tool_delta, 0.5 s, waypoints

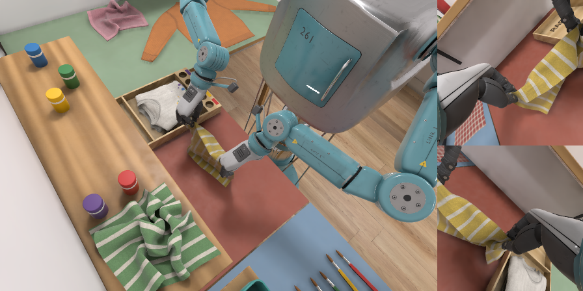R -7 697 500, 10 99 2, -74 9 -66, 0, tips 13 36 125, 21 49 125, 3 48 125. L 114 697 343, 5 100 9, 86 -8 50, 0, tips 14 -40 124, 22 -50 125, 5 -50 124. Base. Camera 866, 10 85 52, 99 -11 0

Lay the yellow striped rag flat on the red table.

R487619589511500500500t505531486i498481491m502491496 L480383589490500500500t505472487i497519490m500508496 B500500500
